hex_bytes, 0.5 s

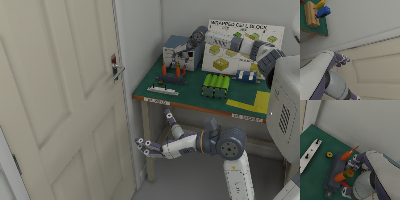R 118 953 1640, -1 100 0, -86 -1 51, 42, tips 15 21 124, 25 77 126, 6 78 126, -10 40 66, -21 39 59. L -25 627 733, -61 -8 79, 73 -44 52, 96, tips 15 12 123, 21 -106 124, 4 -106 125, -13 -107 122, -28 -104 102. Camera 1073, -3 59 81, 100 6 0

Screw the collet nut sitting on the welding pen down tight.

8698D2840800800804BB580C8917E78017F37F68037C87F28018007E07FD7FF7EB7F980B8137FC7FE800000800800800800800800800800800800800800800800800
